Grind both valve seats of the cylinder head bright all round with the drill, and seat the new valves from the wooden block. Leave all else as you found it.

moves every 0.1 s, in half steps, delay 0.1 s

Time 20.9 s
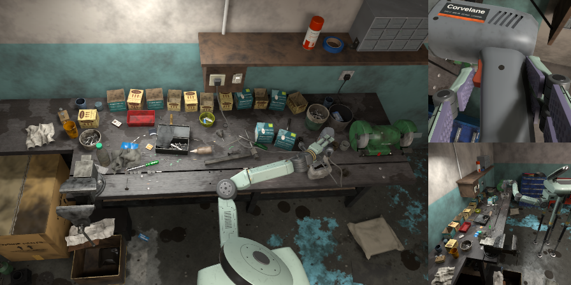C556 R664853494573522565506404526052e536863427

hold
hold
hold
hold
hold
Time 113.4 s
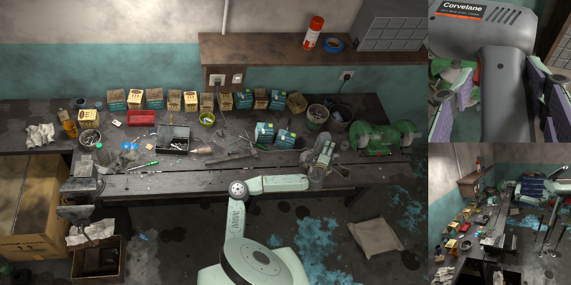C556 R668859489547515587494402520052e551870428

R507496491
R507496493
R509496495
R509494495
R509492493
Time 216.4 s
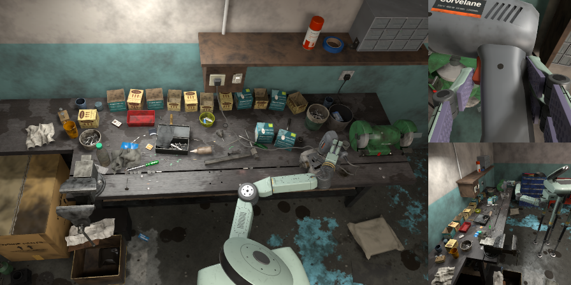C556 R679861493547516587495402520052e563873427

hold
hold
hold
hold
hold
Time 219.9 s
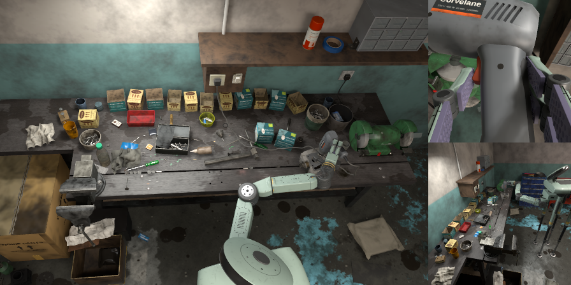C556 R679861493547516587495402520052e563873427

R500490498
R502488502
R501482504
R501476504
R500470502
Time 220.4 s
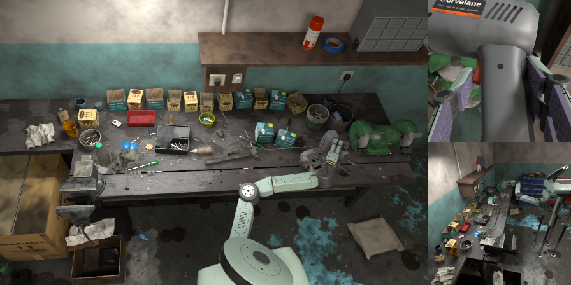C556 R680859494547518587496403522052e565872427

R498466500
R498464498
R498464498
R498468498
R497474495
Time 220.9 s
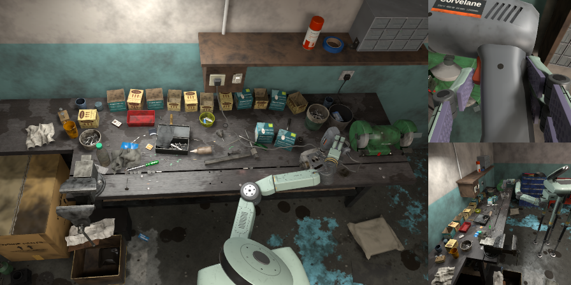C556 R680853495547518587496403522052e566869426

R489480490504502501500e490484501
R476484482502502500500
R454484467498504500500
R436480454494506499500
R419478444490506501500
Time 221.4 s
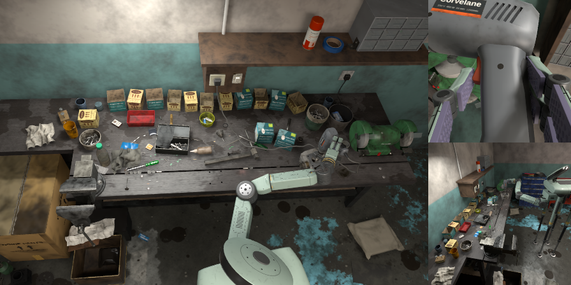C556 R672851489549523584497404528052e557866427

R406478438488506500500e404494504
R398484439488508498500e399496500
R393490442490508499500e396506495
R390502448490508501500e396518491
R390506452490506501500e397520485
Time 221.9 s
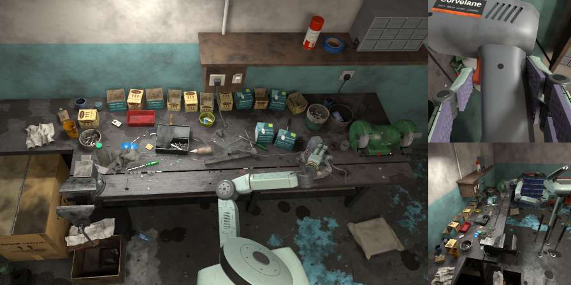C556 R646849474553536577501409542052e532867427

R391510456490506499500e400526480
R389516458490506499500
R390520462490506499500
R390530464490504499500
R390538466490504499500
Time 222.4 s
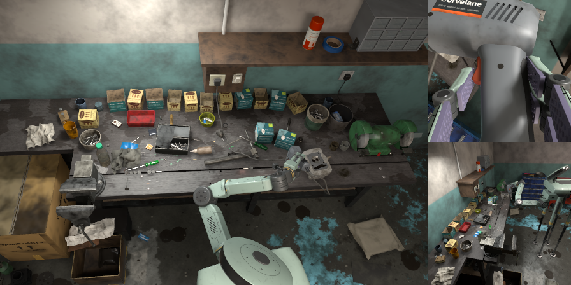C556 R619855463557545569503415553052e507876420

R391546470490506499500
R396550475490506499500
R400556478490504499500
R400562480490504501500
R402566482492504501500
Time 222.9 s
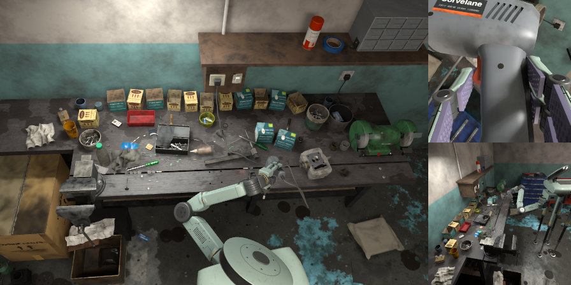C556 R593870457560552561506421561052e487894406

R409570485492504499500
R411578485490504499500
R417580488490504499500
R426580491492502499500
R436584495492502499500
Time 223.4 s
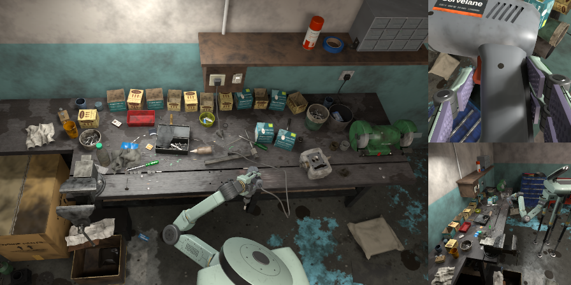C556 R571891455561557555508426567052e477917385

R449576501490504499500
R464560513488504500500
R475546523486502502500
R488524531479500505500
R495510534475498506500
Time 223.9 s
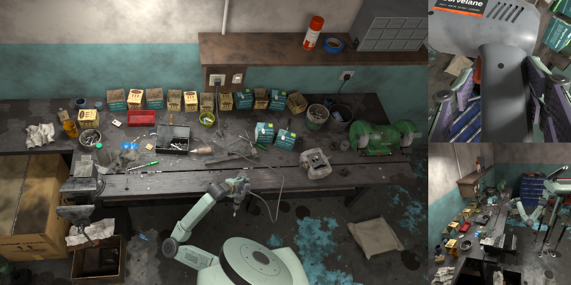C556 R563908459562564545511436576052e477924379

R503496537473496508500
R505494537475494508500
R507492537474492512500
R509494538476492515500
R509496536477492517500
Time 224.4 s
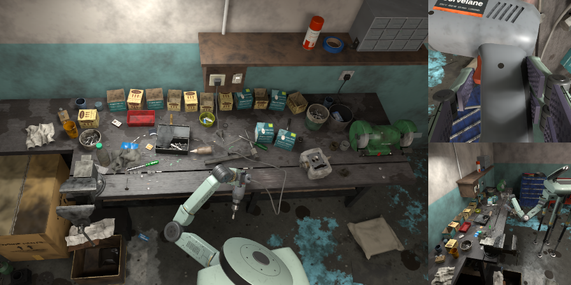C556 R564908468555579529512458590052e479911392

R509498534477492517500
R509500534475494517500
R509504534475496517500
R512506532475498519500
R512508528477500519500
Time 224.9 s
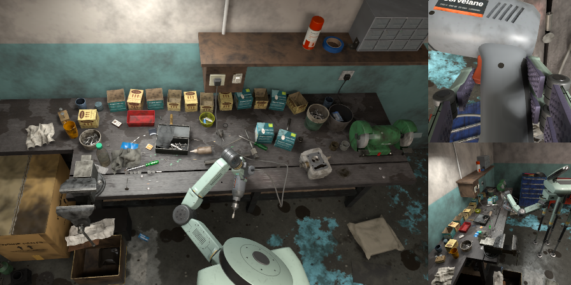C556 R568910477540591507512487598052e491893410

R514510526477504521500e563440552
R515510524479508521500e562434545
R517510521484510524500e565432542
R518508515493514523500e560438533
R523506509501518524500e553440526
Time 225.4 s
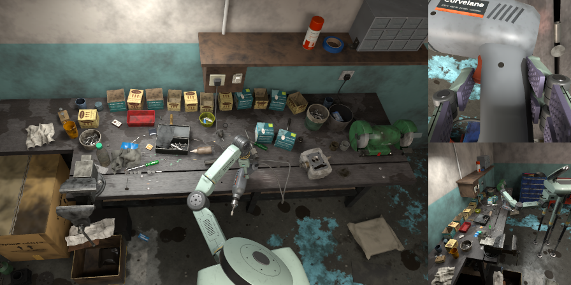C556 R572913482524596488518507598052e504881419

R523504505505520523500e548446519
R526504500509522522500e540458516
R523506497509522522500e542474516
R525504497511524520500e533478511
R523504495512524518500e531470509
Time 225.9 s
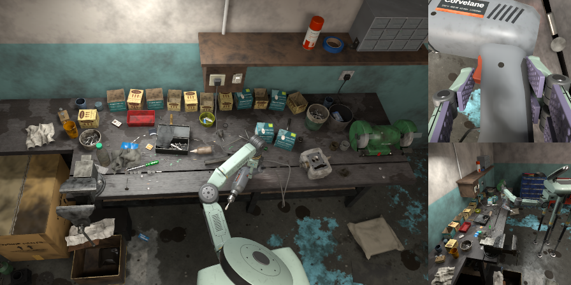C556 R578915483499600491537509592052e517869424

R521504493514524518500e524462503
R520504491514524518500e520466501
R518506490516526516500e516478502
R518506488516526516500e514482502
R514508488516524516500e510488501
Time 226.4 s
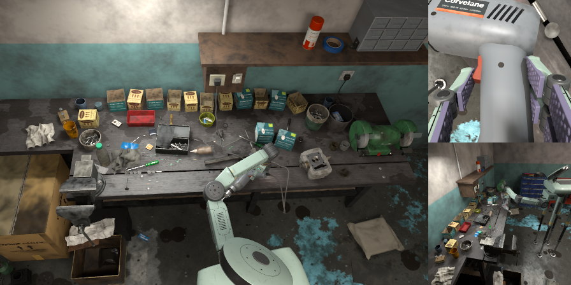C556 R584918481482598506556505583052e521862424

R514508488516524514500e506490501
R510508487516524514500e502488498
R510508487516526512500e500488498
R508508487516526512500e497486495
R506508487518526513500e495488495
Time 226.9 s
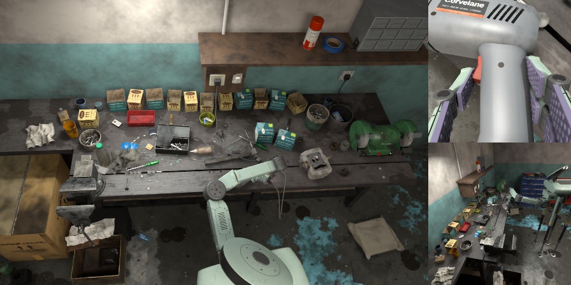C556 R586921478473593525573502569052e521859423

R504508488519524511500e491490495
R502510488517524510500e484502496
R500510488517526510500
R500510488519526511500
R497510490521524509500
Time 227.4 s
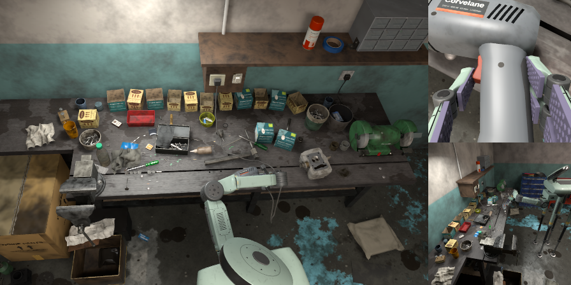C556 R587924475473585545585500552052e519859422

R495512489521524509500
R495516491521524509500
R493518493521524509500
R495516493521520509500
R495512493517516507500
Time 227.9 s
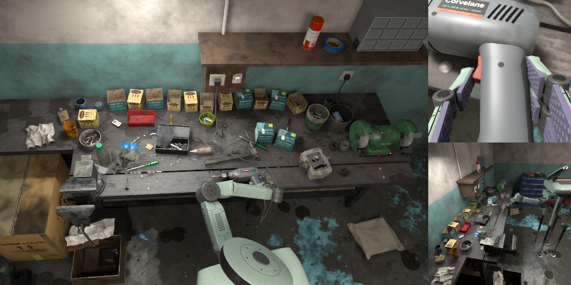C556 R586928473478572566595499532052e514857420

R497506495510510503500
hold
hold
hold
hold
